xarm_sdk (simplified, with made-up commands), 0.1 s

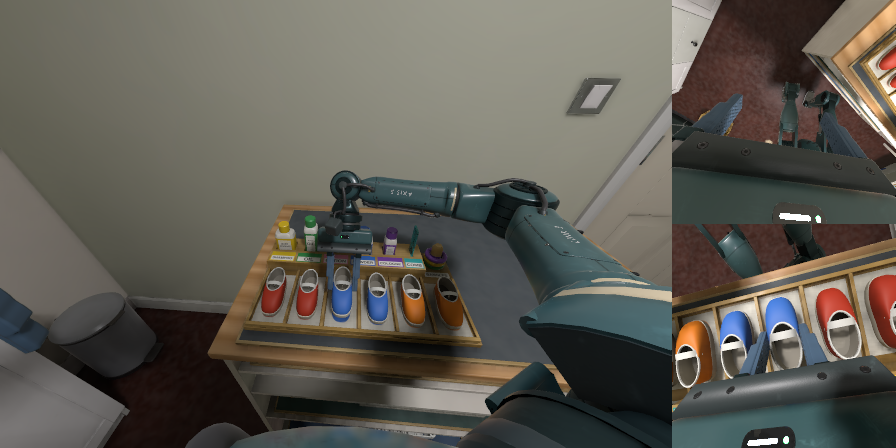R 391 -186 70, -44 26 -86, 50 87 1, 41. L 329 237 252, 0 0 -100, 0 -100 0, 110. Base. Camera 109 -37 460, 73 -35 -58, -43 -90 0
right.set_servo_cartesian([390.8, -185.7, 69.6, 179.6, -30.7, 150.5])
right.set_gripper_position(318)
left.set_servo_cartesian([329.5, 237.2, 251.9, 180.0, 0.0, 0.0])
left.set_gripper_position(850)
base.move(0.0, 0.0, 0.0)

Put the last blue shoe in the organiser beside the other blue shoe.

right.set_servo_cartesian([390.8, -185.7, 60.6, 179.6, -30.8, 150.5])
right.set_gripper_position(265)
base.move(-0.1, -0.1, 0.0)
